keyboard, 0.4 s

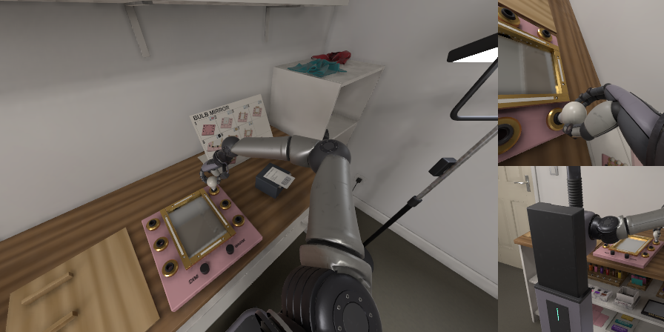R -152 504 454, 1 100 0, -97 1 23, 39, tips 12 13 104, 20 64 106, 5 64 105, -9 35 47. Base. Head -40 43. Camera 599, 0 68 73, 100 0 0

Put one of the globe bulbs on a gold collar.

> e29 x15
